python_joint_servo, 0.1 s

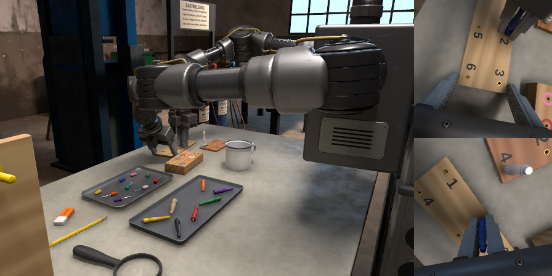R joints 100 14 -120 74 -66 17 -100, 612 -179 23, 0 0 -100, -95 32 0, 11. L joints 84 -1 -96 51 -55 17 58, 633 -81 17, 2 -53 -85, -100 -3 0, 75. Torso joints 654. Base. Camera 55 825 397, 40 -87 -29, -91 -42 0
right.servo_j([1.744, 0.246, -2.096, 1.295, -1.147, 0.292, -1.749])
right.gripper.move(0.011)
left.servo_j([1.464, -0.019, -1.669, 0.894, -0.962, 0.293, 1.009])
left.gripper.move(0.075)
torso.move(0.654)
base.move(0.000, 0.000, 0.000)

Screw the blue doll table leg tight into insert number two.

right.servo_j([1.699, 0.263, -1.995, 1.268, -1.231, 0.235, -1.292])
right.gripper.move(0.009)
left.servo_j([1.463, -0.019, -1.669, 0.894, -0.961, 0.294, 1.008])
left.gripper.move(0.070)
